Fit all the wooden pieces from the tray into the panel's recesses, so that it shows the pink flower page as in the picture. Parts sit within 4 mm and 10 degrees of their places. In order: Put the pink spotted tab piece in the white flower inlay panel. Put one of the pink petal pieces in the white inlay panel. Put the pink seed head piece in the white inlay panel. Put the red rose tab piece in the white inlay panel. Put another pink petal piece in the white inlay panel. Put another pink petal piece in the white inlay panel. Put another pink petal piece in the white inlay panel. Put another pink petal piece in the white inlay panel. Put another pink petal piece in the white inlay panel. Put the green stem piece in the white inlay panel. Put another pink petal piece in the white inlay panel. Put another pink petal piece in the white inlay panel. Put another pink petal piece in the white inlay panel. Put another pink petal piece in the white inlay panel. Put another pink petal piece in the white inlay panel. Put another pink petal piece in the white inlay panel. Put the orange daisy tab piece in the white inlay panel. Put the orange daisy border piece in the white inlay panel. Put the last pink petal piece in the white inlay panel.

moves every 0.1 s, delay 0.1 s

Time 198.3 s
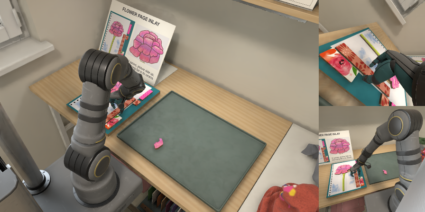C545 R456703450501600499421501561018t513518604i513561605m505536561e463600384

R506489494500501500500
R512490489500502500500t499502500i500498500
R520491481500504501500t500504499i501496499m500500499
R530491472500506501500t500502500i500498500m500501500
R539493463501507501500t500503500i500497500m500500499
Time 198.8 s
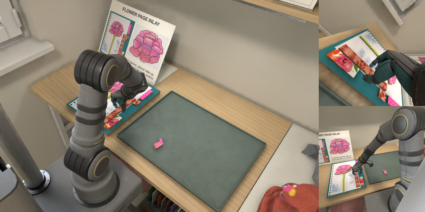C545 R460699446501600500423501563015t513520604i513559605m505536562e462598380

R546495456501509501500t500500501i500499500m500500501
R551497450501510501500t500499500i500501500
R555499447500511501500i500501500
R557499445500511501500
R556500446500511500500
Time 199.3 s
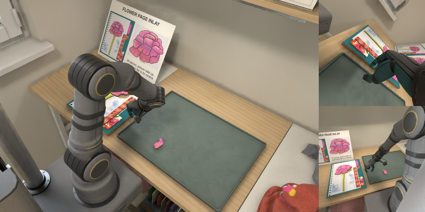C545 R478697429499600501431499573015t513520604i513559605m505536562e462596371

R553501449500511500500
R546503455500509500500
R539504463500508501500
R529505472
R521505480499504500500
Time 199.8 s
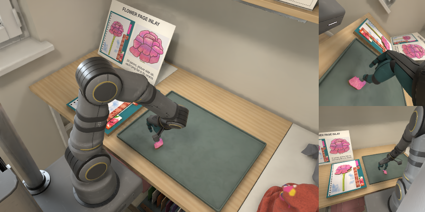C545 R498698410498600502442497581015t513519604i513559605m505536563e467596368

R513505488
hold
hold
hold
hold
hold
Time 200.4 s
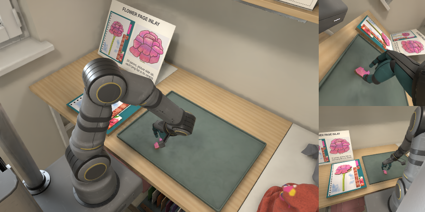C545 R501700407499600501443498582015t513519604i513559605m505536563e469597368

hold
hold
R500500501
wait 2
R500504500
R500509500501500500500
R500514499
R500516500
R500514499
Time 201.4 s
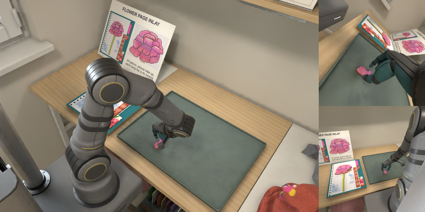C545 R501703408499600502443498582015t513519604i513559605m505536563e470598369

R500511500t500502500i500498500
Rt500505500i500496500
R500504500i500496500
Rt500504500i500496500
Rt500504500i500496500
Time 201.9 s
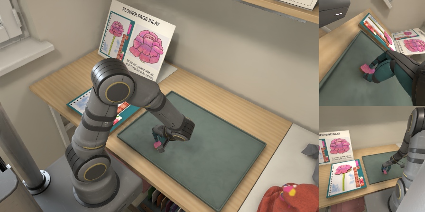C545 R501706407499600502443497582010t513523604i513555605m505536563e473599371

Rt500501500i500498500
R501499500t500502499i500497499m500500498
R501495500t500504499i500495499
R500490501m500500497
R498485505500502501500
R495483511500504501500
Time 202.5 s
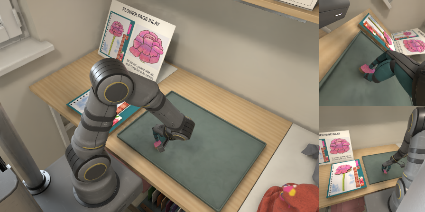C545 R501705408499600502443497582009t513524604i513554606m506536560e472599370

R490482521500508501500
R484484532501511500500
R477487545501515500500
R471491555502519501500
R466495563502522501500
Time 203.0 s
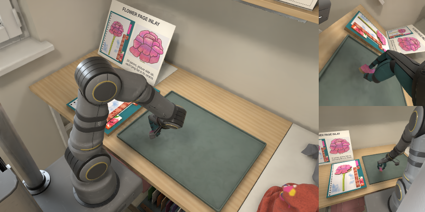C545 R495699418499600503454497589009t513524604i513554606m506536559e465596368

R462497568502525501500
R459499570502526501500
R457499570502526500500
R456499569503527500500
R456499566503526500500
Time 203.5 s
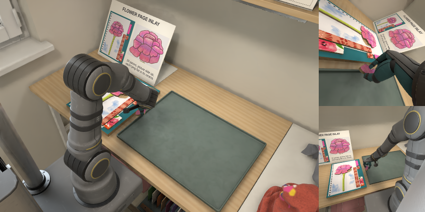C545 R480698444499600505485495599009t513524604i513554606m506536559e459595370

R461500556503523500500
R466501544501519501500
R472502536500516501500
R476502531500514500500
R478503529501513500500
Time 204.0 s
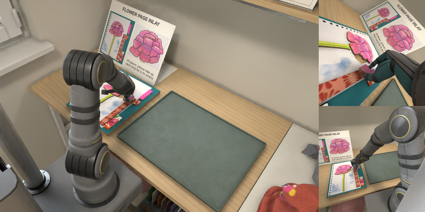C545 R466698464500600507514493599009t513524604i513554606m506536559e455597379

R483502523501510499500
R488502518502507499500
hold
R498501505
hold
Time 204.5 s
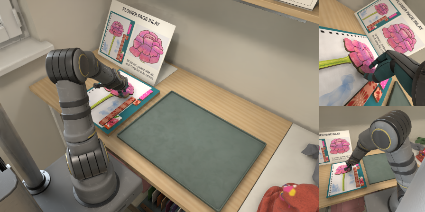C545 R460700472502600508525491597009t513524604i513554606m506536559e443601387

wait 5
R501500499
hold
hold
hold
R501503500497500501500
R502505501495500502500
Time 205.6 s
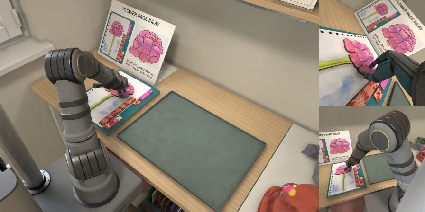C545 R460700472502600508525491597009t513524604i513554606m506536559e442601387

R502506502495500503500
R502505502
R501503502
R500502503500499500500
R500500503500499500500
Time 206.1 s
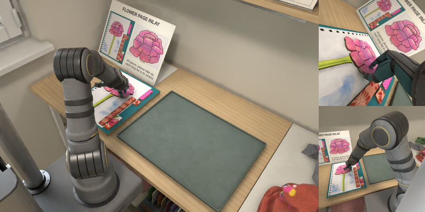C545 R460702472500600504525496597009t513524604i513554606m506536559e446601389

R500500502501499500500
R500502499507499498500
R499503496514500497500e467505500
R499502496516500496500e465505499
hold
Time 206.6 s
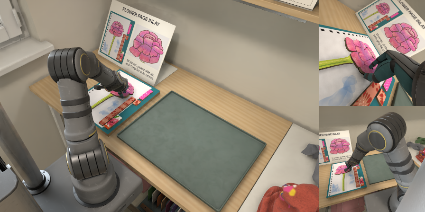C545 R460702473501599512523488597009t513524604i513554606m506536559e442602389

hold
hold
hold
hold
hold
Rt500502500i500498500m500500499
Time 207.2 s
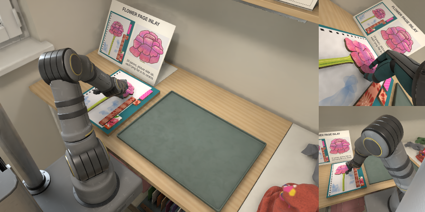C545 R460703473503598519524481595009t512524604i513554606m506536559e437603389

Rt500501500i500499500m500500499
Rt500499500i500501500m500500501
Rt500498500i500501500m500500501
Rt500497500i500502500
Rt500497500i500503500
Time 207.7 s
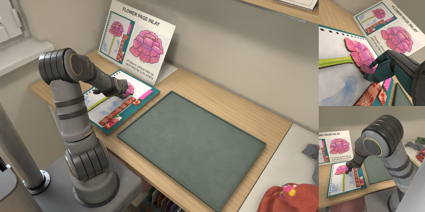C545 R460703473504598519524481595010t512523604i513555606m506536560e437603389

Rt500496500
hold
Rt500497500
Rt500497500
R501498499
R501493499
R502485498
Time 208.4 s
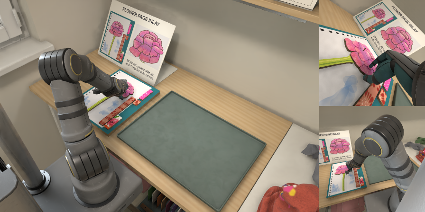C545 R460702472503598519524481595016t512519604i513558606m506536560e437603389

R505475496t500502500m500500501
R508470492499500500500t500498500i500505499m500500502
R511472488498500500500t500492500i500510499
R514477485497500500500t500486500i500515499
R516481484497500501500t501487500i500513500m500500501
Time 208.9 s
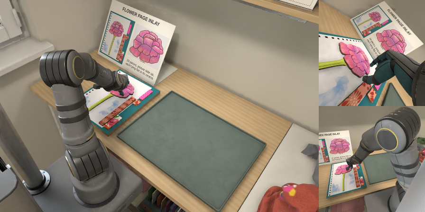C545 R462693470504598518524482595024t512514604i513565605m506536561e441599382

R516483484496500501500
R516484484
R515484484497500501500t500498500
R516483483497500501500
R518482481496500501500e512495475
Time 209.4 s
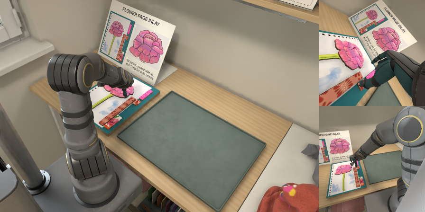C545 R468687464503599514524486596040t513503604i513575605m506536562e449595373

R520482479496500501500e506497474
R521483478496499501500
R520481478496499501500
R520481478496499501500
R522482476496500501500
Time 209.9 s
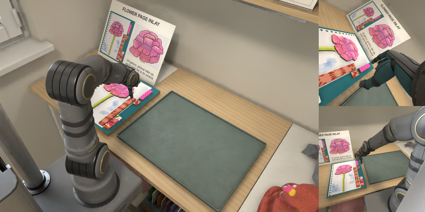C545 R475680456502600509524491597040t513503604i513575605m506536562e452594363

R528478471495500501500
R532475466494500502500
R530477468494500502500
R524482474495500501500
R515490484
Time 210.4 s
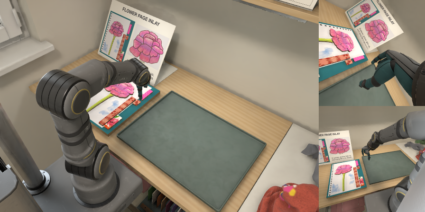C545 R486672444500600503524497597040t513503604i513575605m506536562e450594354

R508495492498500500500
hold
hold
hold
hold
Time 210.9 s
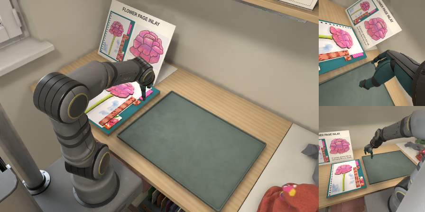C545 R488670441500600500524500597040t513503604i513575605m506536562e450594351

hold
hold
hold
hold
hold
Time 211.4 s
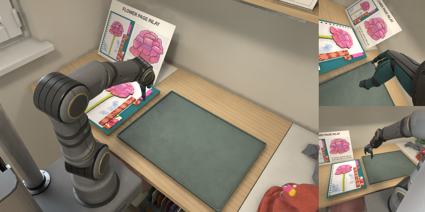C545 R488670441500600500524500597040t513503604i513575605m506536562e450594351

done
